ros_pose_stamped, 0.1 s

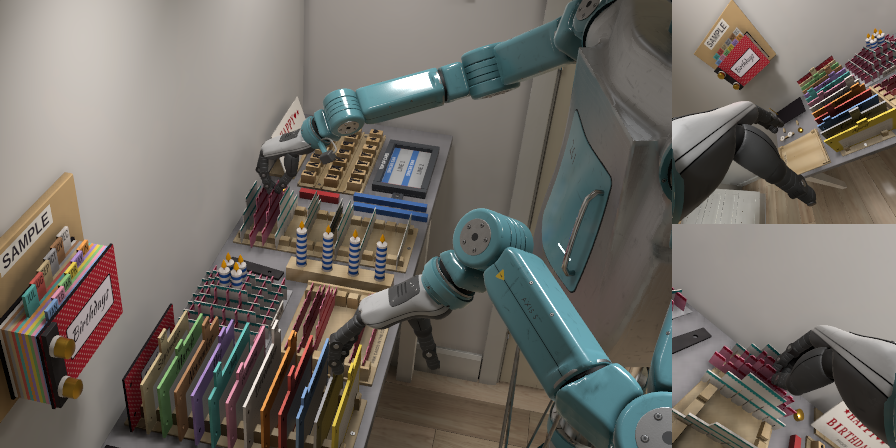R 566 -435 92, 13 -3 -99, 96 -25 14, 0, tips 15 40 124, 24 53 125, 6 54 124. L 390 230 267, 0 0 -100, -100 0 0, 96, tips 15 12 123, 21 -106 124, 4 -106 125. Base. Camera 480 1007 1016, -2 -82 -57, -100 0 3
right_pose: {position: {x: 0.5664, y: -0.4349, z: 0.0917}, orientation: {x: 0.790, y: 0.609, z: 0.043, w: 0.053}}
right_gripper: {position: 0.0000}
right_thumb: {thumb_x: 0.0154, thumb_y: 0.0404, thumb_z: 0.1236}
right_index: {index_x: 0.0238, index_y: 0.0526, index_z: 0.1249}
right_middle: {middle_x: 0.0062, middle_y: 0.0535, middle_z: 0.1242}
left_pose: {position: {x: 0.3904, y: 0.2300, z: 0.2667}, orientation: {x: 0.707, y: -0.707, z: 0.000, w: 0.000}}
left_gripper: {position: 0.0960}
left_thumb: {thumb_x: 0.0152, thumb_y: 0.0120, thumb_z: 0.1231}
left_index: {index_x: 0.0212, index_y: -0.1057, index_z: 0.1242}
left_middle: {middle_x: 0.0041, middle_y: -0.1062, middle_z: 0.1253}
base: {forward: 0.0000, left: 0.0000, turn_left: 0.000}

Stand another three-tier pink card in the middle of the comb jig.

right_pose: {position: {x: 0.5663, y: -0.4348, z: 0.1051}, orientation: {x: 0.790, y: 0.609, z: 0.043, w: 0.053}}
right_thumb: {thumb_x: 0.0164, thumb_y: 0.0475, thumb_z: 0.1214}
right_index: {index_x: 0.0227, index_y: 0.0481, index_z: 0.1232}
right_middle: {middle_x: 0.0065, middle_y: 0.0510, middle_z: 0.1227}
left_pose: {position: {x: 0.3904, y: 0.2300, z: 0.2666}, orientation: {x: 0.707, y: -0.707, z: 0.000, w: 0.000}}
